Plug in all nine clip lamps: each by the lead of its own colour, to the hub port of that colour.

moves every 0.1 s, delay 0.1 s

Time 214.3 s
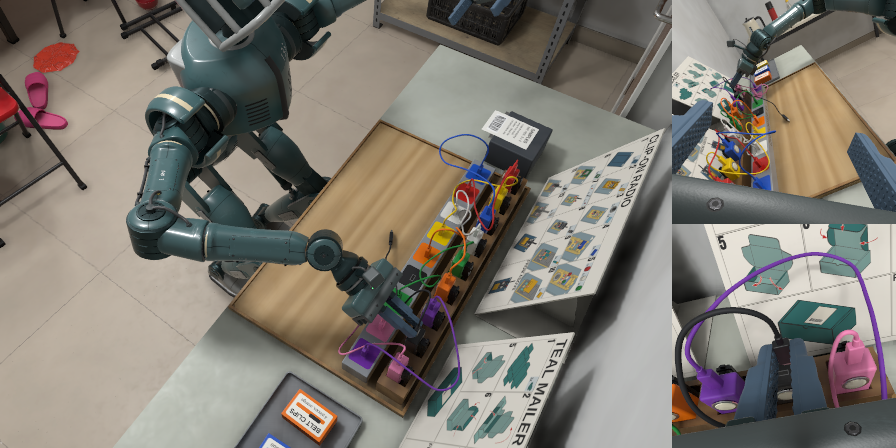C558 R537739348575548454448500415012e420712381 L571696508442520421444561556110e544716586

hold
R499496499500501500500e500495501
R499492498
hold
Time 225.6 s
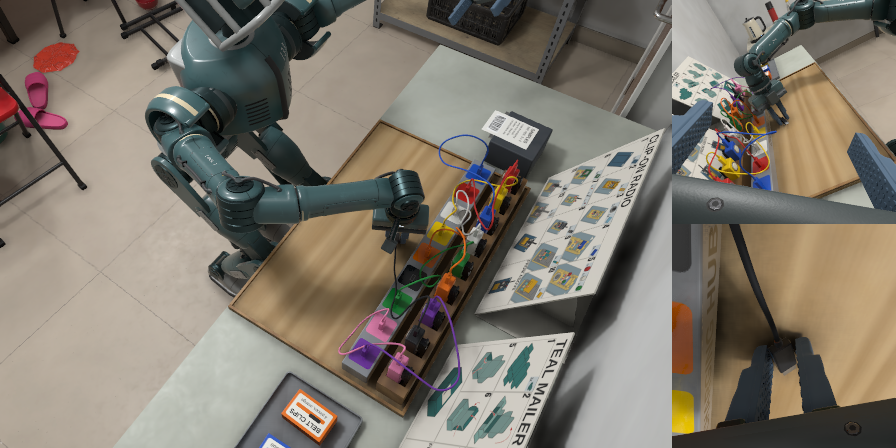C558 R533768414501599513401500510017e457711394 L571696508442520421444561556110e543716586

hold
R500498500
R500495500
R500489500
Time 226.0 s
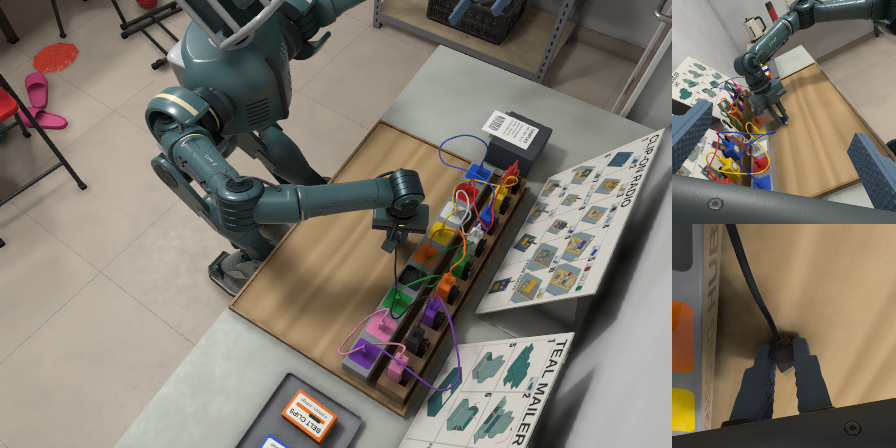C558 R533767414501599513401500511016e457710395 L571696508442520421444561556110e543716586

R500484500
R500486500
R500494500
hold
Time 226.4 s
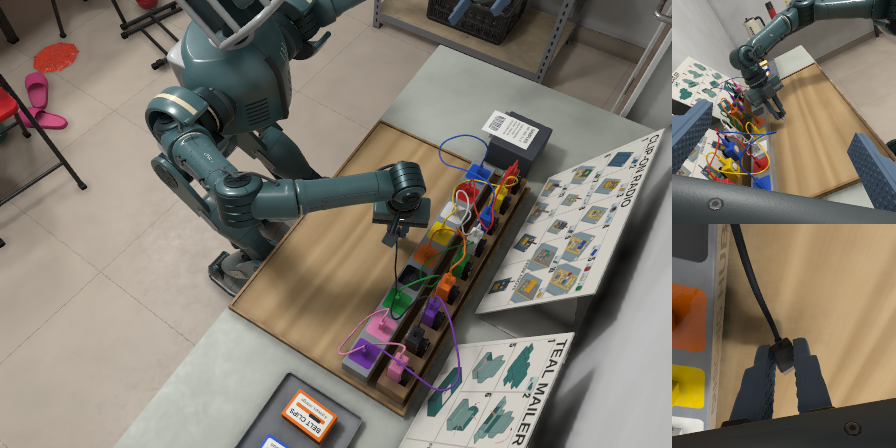C558 R533762414501599513401500510016e457708395 L571696508442520421444561556110e543716586

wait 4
R500501500
hold
hold
hold
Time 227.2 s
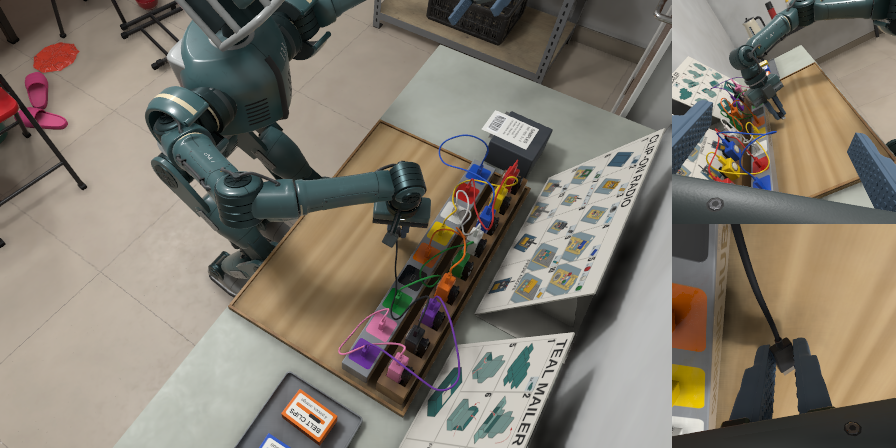C558 R533762414501599513401500510016e457708395 L571696508442520421444561556110e543716586

R500494500
R500486500499500500500
R500474498494497500500
R499466495487493501500
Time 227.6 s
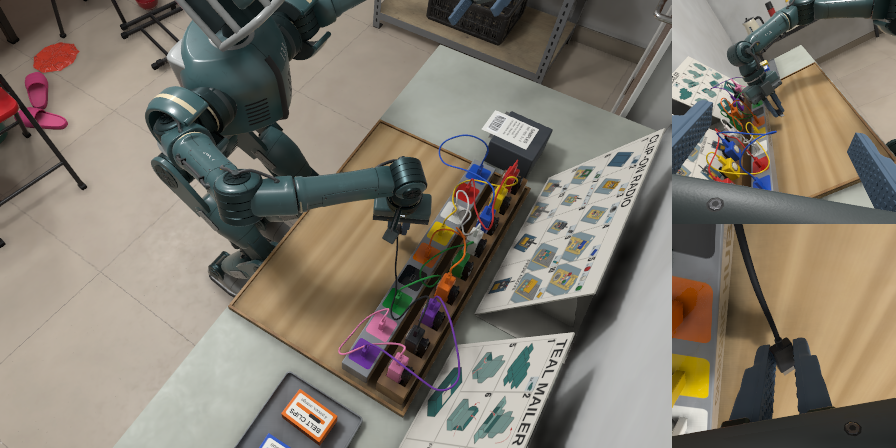C558 R533756413501600510400500509016e457705397 L571696508442520421444561556110e543716586

R498462491479489501500
R497463487475487501500
R495471479474486499500
R494480471473486498500
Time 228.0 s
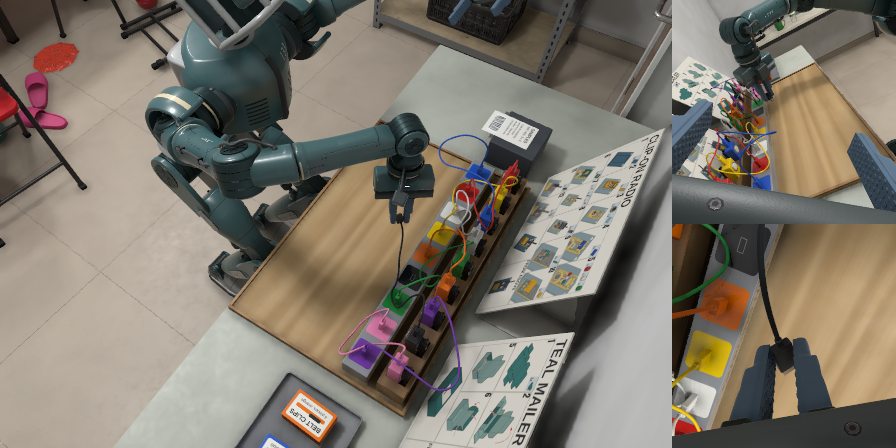C558 R531741407503597474401500489016e456694402 L571696508442520421444561556110e543716586

R493491467473486496500
R494502468474486495500e477490492
R496513473474486493500
R499521480475486492500
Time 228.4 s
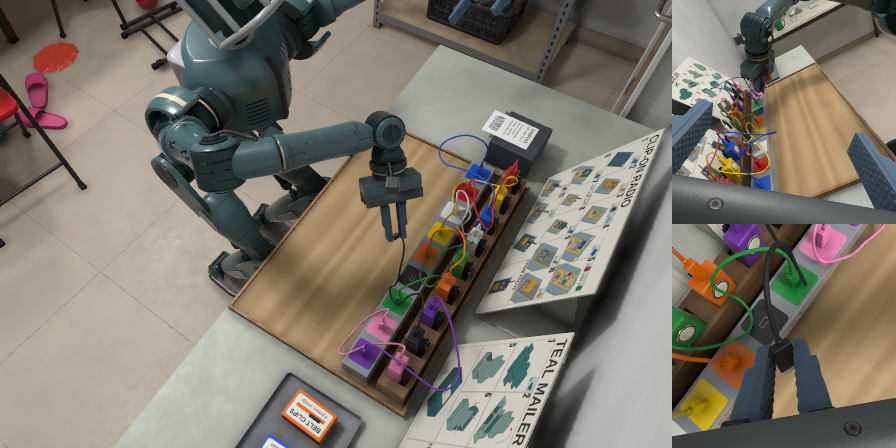C558 R529741393520578440405500468016e448690399 L571696508442520421444561556110e544716586

R505526485476487491500
R511525486477487490500e502516491
R518518486480488490500e506523489
R523509485485491491500
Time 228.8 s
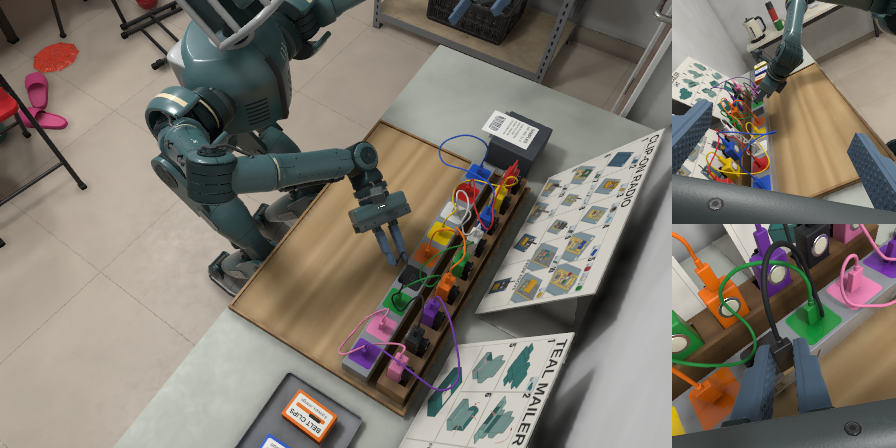C558 R532751387541553426413499452016e447693396 L571696508442520421444561556110e543716586

R519504488492495495500
R512502493
R505500497
hold
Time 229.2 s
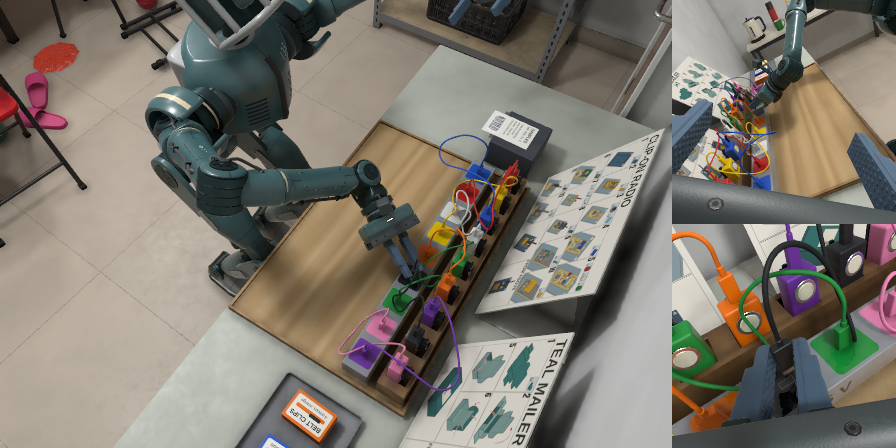C558 R540753383549542424416500446016e450699395 L571696508442520421444561556110e543716586

hold
R500500499
hold
R501502502499500500500
R501504505499501499500
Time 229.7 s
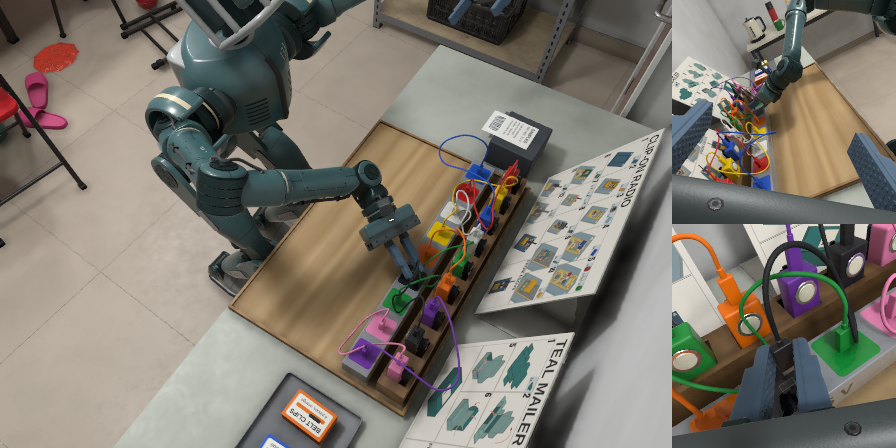C558 R540753383549542424416500446016e451700395 L571696508442520421444561556110e543716586

R501505505
R501505503
R500506501
R500507500
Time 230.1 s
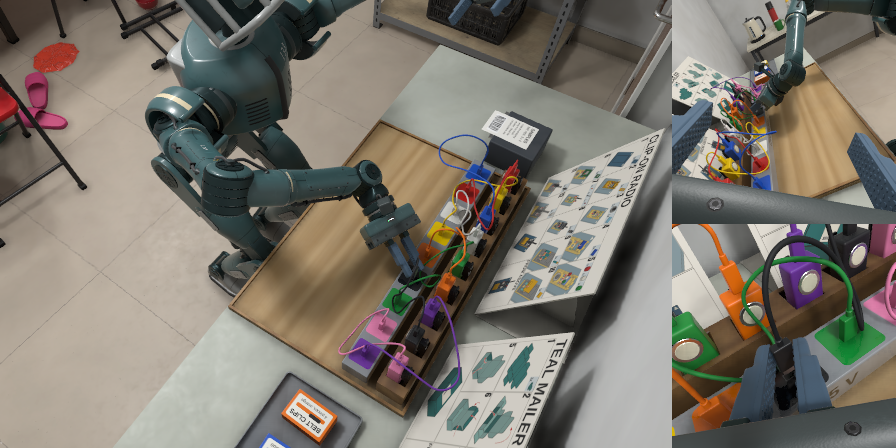C558 R540755385549541423415500447016e453701395 L571696508442520421444561556110e543716586

R500510500
R500515499
R500519499
R500520499
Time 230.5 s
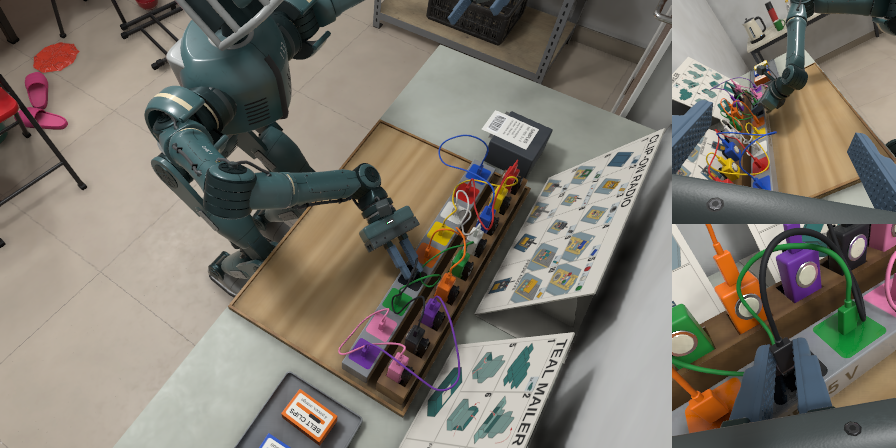C558 R540757385549539422415501447016e453702395 L571696508442520421444561556110e543716586

R500514499
R501509499e500498501
R501504499
R500501499
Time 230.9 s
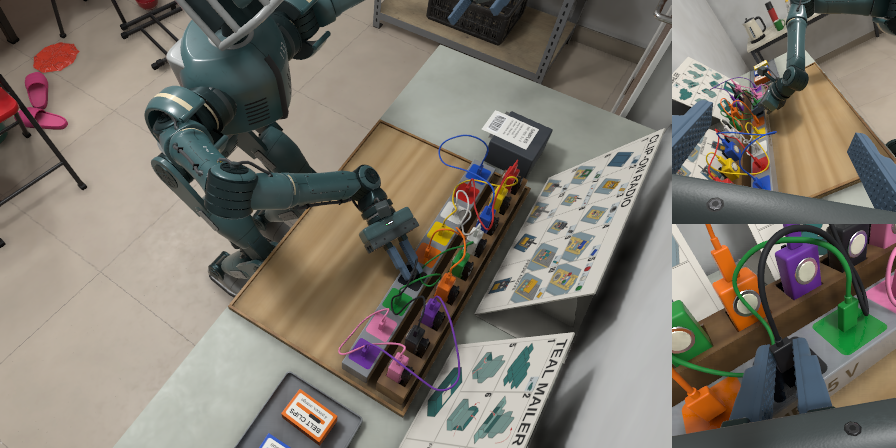C558 R540758385549540422415500447016e454702396 L571696508442520421444561556110e543716586

R500499499
hold
hold
hold
R500499500500500499510
